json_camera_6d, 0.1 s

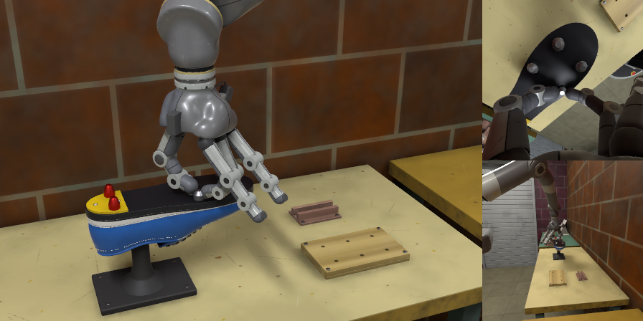R -65 51 992, 1 91 41, 86 20 -47, 10, tips 0 -18 158, 30 125 157, 0 15 160, -30 122 160. Base. Camera 626, -1 -91 -41
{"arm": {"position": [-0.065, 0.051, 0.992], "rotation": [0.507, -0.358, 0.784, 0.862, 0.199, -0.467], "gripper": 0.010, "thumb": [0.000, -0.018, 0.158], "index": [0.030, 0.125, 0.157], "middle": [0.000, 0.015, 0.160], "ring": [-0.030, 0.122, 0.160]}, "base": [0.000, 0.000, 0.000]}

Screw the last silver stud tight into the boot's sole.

{"arm": {"position": [-0.065, 0.051, 0.991], "rotation": [0.688, -0.304, 0.659, 0.725, 0.274, -0.632], "gripper": 0.000, "thumb": [0.000, -0.018, 0.157], "index": [0.030, 0.125, 0.157], "middle": [0.000, 0.014, 0.159], "ring": [-0.030, 0.125, 0.157]}, "base": [0.000, 0.000, 0.000]}
